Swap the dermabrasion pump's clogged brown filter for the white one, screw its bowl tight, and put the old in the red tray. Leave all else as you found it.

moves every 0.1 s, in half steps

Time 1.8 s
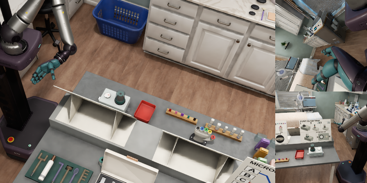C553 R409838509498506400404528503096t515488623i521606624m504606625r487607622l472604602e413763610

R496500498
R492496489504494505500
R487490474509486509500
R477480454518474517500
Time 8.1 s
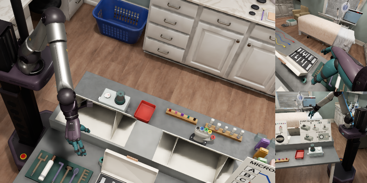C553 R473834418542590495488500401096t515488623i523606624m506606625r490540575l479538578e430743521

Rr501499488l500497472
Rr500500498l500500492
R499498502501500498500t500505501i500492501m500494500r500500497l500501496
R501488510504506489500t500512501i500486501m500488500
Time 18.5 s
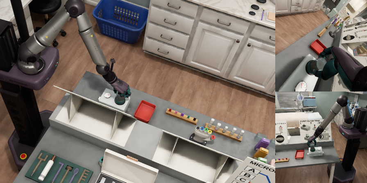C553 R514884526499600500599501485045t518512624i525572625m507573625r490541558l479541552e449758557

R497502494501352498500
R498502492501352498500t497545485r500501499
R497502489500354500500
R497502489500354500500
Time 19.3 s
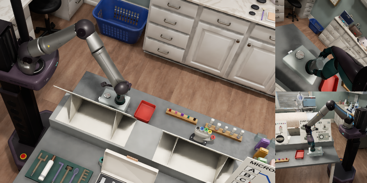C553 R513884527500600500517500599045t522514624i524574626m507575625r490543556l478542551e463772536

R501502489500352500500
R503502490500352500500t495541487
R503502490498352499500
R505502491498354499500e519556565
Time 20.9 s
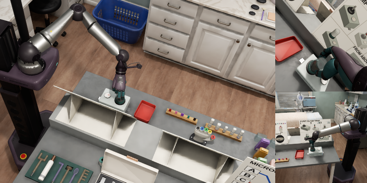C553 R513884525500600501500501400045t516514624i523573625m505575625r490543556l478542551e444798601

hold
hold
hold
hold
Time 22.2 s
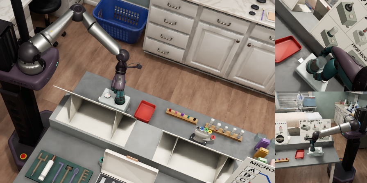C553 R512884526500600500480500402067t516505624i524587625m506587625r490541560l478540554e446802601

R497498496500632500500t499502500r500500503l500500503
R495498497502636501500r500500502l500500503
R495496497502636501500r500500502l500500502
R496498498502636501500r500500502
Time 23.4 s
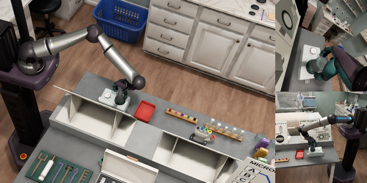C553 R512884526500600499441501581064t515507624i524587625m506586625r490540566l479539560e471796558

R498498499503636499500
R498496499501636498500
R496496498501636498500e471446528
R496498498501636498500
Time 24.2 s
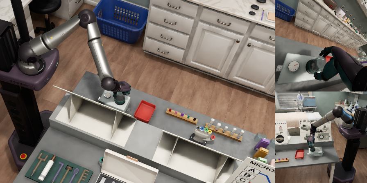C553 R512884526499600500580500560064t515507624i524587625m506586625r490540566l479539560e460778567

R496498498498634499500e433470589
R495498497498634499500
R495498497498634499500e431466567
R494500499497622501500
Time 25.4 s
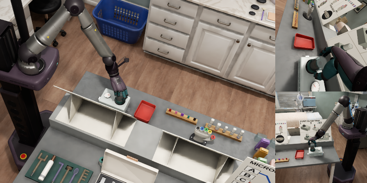C553 R512884526500600500556500417064t515507624i524587625m506586625r490540566l479539560e447759564

hold
hold
hold
R500498500
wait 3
R498500499500504500500t500507500i500494500m500495500
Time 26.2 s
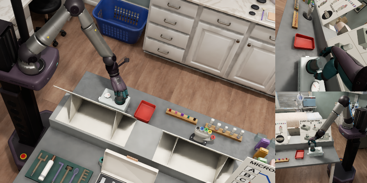C553 R512884526500600500556500417064t515507624i524586625m506586625r490540566l479539560e447759564

R498500499500510500500
R498500499500512500500i500494500m500495500
R496498498500512500500t500505500i500495500m500495500
R496498498500510500500i500495500m500495500
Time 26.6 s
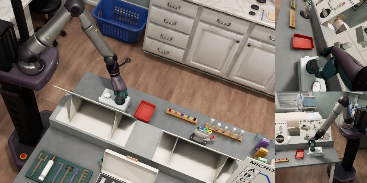C553 R513884526500600500551500414051t515514624i524579625m506580625r490540566l479539560e447760564

Rt500501500i499500500m500499500
Rt501516498i499493499m500494498r500500498l500500498
R496500498501498498500t503532493i498485498m499486496r500500497l501500497
R496498498501484498500t504542487i498479496m499480494r500500497
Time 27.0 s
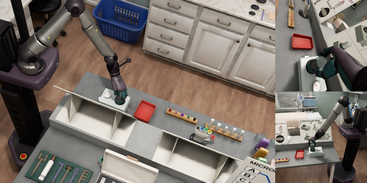C553 R512884526500600500550500413047t515516624i524578625m506578625r490540564l479539558e448760564

R499498497500468500500t504540487r500500497l501501497
R499498497498440499500t504542486i498477495m500479494r500500497
R499500497500418500500r500500497l500500498
R496502500500398500500r500500497l500500498e495558602
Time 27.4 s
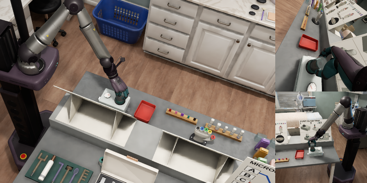C553 R513884526500600500571500430046t514515624i524577625m506577625r490540561l479540555e446760568

R496500500502382501500
R497498501500368500500t505543485m500481494r500501497l500501498
R498498499499358497500
R498498499499356497500e567546443
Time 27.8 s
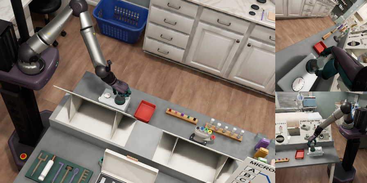C553 R513884526499600499600501502046t515516624i524577625m506577625r490541557l479540553e450770576

R498498499502354496500t504543485r499501499l500501498
R498500499501354498500e568546421
R496500498503354499500
R496500498503356499500r500502499
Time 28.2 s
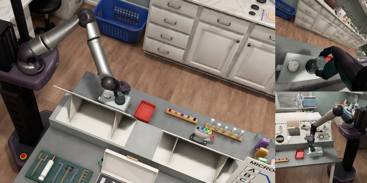C553 R513884526500600499574501568046t515516624i524577625m506577625r490541557l478541551e461777564

R496498498503356499500
R496498498502356501500e544566453
R496500498502356501500
R496500498502356501500
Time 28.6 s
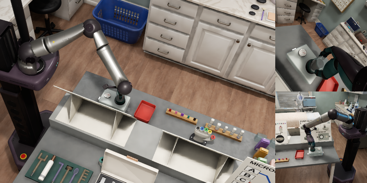C553 R512884526500600499491501600046t515516624i524577625m506577625r490543556l478541551e468786556

R496500498502356501500
R496500498502356501500
R498500499499356502500
R498500499499356502500
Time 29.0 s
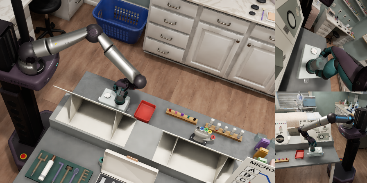C553 R512884526501600500421501562046t514516624i524577625m506577625r490543556l478541551e471795557

R498500499499356502500
R498500499500356500500e480526583
R498500499500356500500
R498500499499356502500e451506612
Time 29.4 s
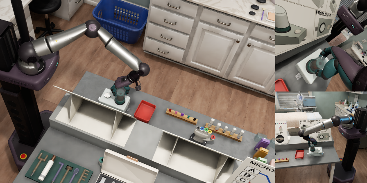C553 R512884526501600500401501485046t514516624i524577625m506577625r490543556l478541551e468799569

R497500501499354502500e437520629
R498500499499354502500e419532640
R497500501498354499500e406536640
R498500499498356499500e401512619
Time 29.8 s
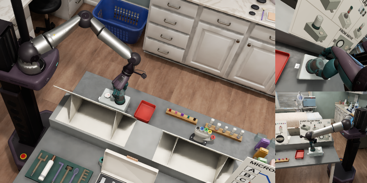C553 R512884526500600501443501418046t514516624i524577625m506577625r490543556l478541551e456801590

R498500499498356499500
R497500501498356499500e418454563
R498500499498354499500
R496500498496364498500
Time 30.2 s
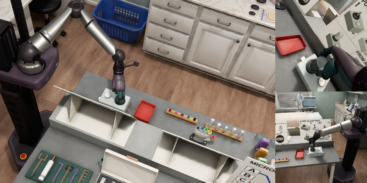C553 R513884526499600501521502402046t514516624i524577625m506577625r490543556l478541551e443795601

R496500498497384496500
R496500500497414496500
R496500500499450497500t506543485
hold
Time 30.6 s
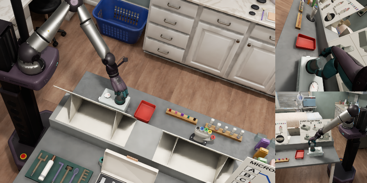C553 R512884526500600500563500422046t515516624i524577625m506577625r490543556l478541551e442774590

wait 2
R498500499
Rt503537488i497480496m500483495
R498500499500498500500t501516497i499492499m500493498
Rt500499500i500501500m500501500
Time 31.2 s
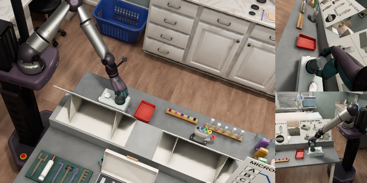C553 R512884526500600500564500423047t515516624i524578625m506578625r490543556l478541551e443772588

R498500499500500500500t500497500i500503500m500503500
R498500499501504498500t500496500i500504500m500504500
R498500499500518500500t500489500i500511500m500511500r500499504l500500502
R498500499500534500500t500492500i500508500l500499503
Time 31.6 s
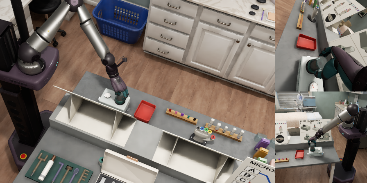C553 R512884526500600500563501422059t515510624i524584626m506584625r490543557l478541551e443774589

R498500499500566500500t500496500i500502500m500503500r500498507l501498506
R498498499500600500500t500501500m500498500r500500504l500499504
R500496500498626499500t500502500r500501503l500500503
R500496500498640499500r500500502l500500502
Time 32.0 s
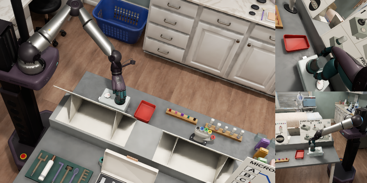C553 R513884526500600501520501402065t515506624i524586626m506587625r490542563l478540557e441795603

R498498499497644501500
R496498495499644502500
R496498495501644503500r500499501l501500501
R497498496502644501500
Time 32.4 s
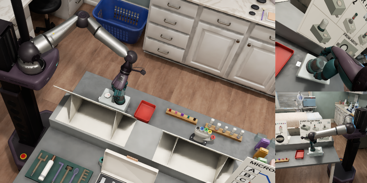C553 R513884526501600500442500418064t515507624i524586626m506587625r490541565l478540558e453809595

R497498496502644501500r500499501
R497498496502644501500l500500501
R496496495502644501500e567472373
R496496495503644499500e555436366
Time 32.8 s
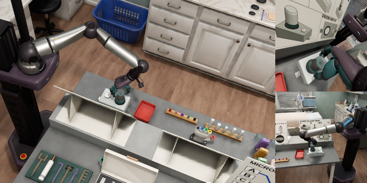C553 R513884526500600499401500486064t515507624i524586626m506587625r490540566l479539559e466810577

R497494496503646499500e538424375
R499494497503646499500
R500494500503646499500
R500496500504644497500
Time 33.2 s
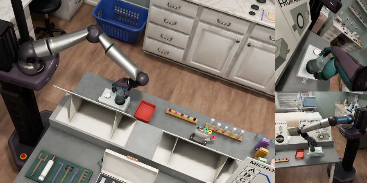C553 R512884526499600498423501563064t515507624i524586626m506587625r490540566l479539560e471800560

R498496499504644497500
R499496497502646496500
R497496496502646496500
R499496497501646498500e471440525
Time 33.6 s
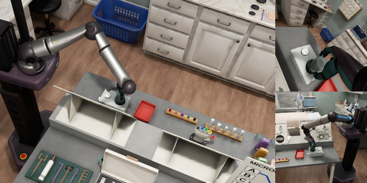C553 R513884526500600499494501600064t515507624i524586626m506587625r490540566l479539560e469790558

R496498498501644498500
R496498498501644498500e458450557
R496498498501644498500
R496498498500644500500
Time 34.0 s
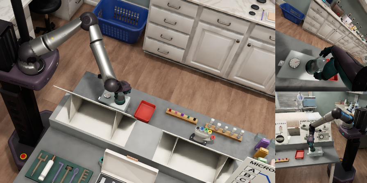C553 R513884526500600500569500572064t515507624i524586626m506587625r490540566l479539560e462781566

R496498495500644500500e433462589
R495498497498642499500
R495498497498640499500
R494498499497636501500e433454548
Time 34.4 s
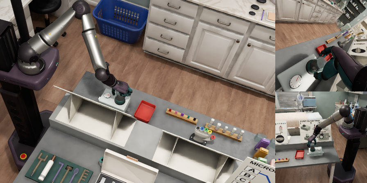C553 R513884526499600501600501510064t515507624i524586626m506587625r490540566l479539560e451775580

R495500497497622501500
R497498496496602498500
R501494498496578498500
R503492499496546498500
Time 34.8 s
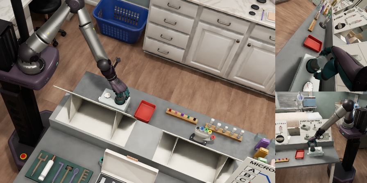C553 R512885526500600501580501441064t515507624i524586626m506587625r490540566l479539560e446764574

hold
R499494502
hold
R498498499500500500500
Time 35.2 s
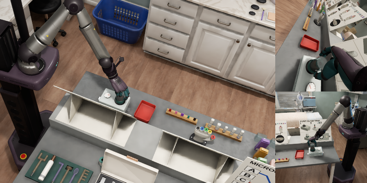C553 R513884526500600500575500433064t515507624i524586626m506587625r490540566l479539560e446759567

hold
hold
R496500498500504500500t500504500i499497500m500496500
R496498500500510500500t500505500i499496500m500495500
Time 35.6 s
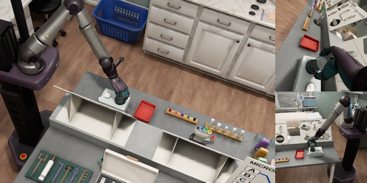C553 R513884526500600500574500433063t515508624i524586626m506586625r490540566l479539560e446759566

R496498500500512500500t500505500i500496500m500495500
R498498499500512500500t499504500i500496500m500495500
R498498499500510500500t499504500i500495500m500495500
Rt500504500i500495500m500495500
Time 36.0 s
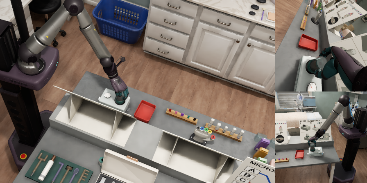C553 R513884526500600500570500428052t515513624i524580626m506580625r490540566l479539560e446758563

Rt500499500i500495500m500501500
R496500498500498500500t501514498i499493499m500493498r500500499l500500499
R498500499500484500500t503531493i499486497m500485495r500500497l500500497
R496500498500470500500t504542486i498479495m499479493
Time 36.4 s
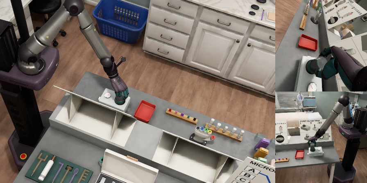C553 R513884526500600500570500429048t515515624i524578625m506578625r490540564l478540558e446758564

R496500498500452500500t504541487r500500497l501501497e490554606
R496500498500440500500t504542486i498478495m500478494r500500497e494574620
R498498499500432500500r500500497l501501498
R498498499501424498500r500500497l500500498
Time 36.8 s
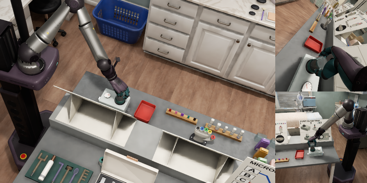C553 R512884526499600500586501448046t516516624i525578625m505578625r490540561l479540555e446767579

R498498499501404498500
R498498499501382498500t503542486r500501497l500500498
R498498499501368498500e567538436
R498498499501362498500
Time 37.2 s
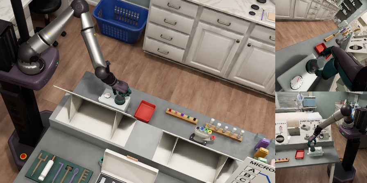C553 R513884526499600499599501511046t515516624i525577625m506577625r490541557l479541553e453775577

R498498499501362498500r499501499l500501498e568540416
R498498499503360499500
R498498499503360499500
R498498499502360501500m500479493r500502499
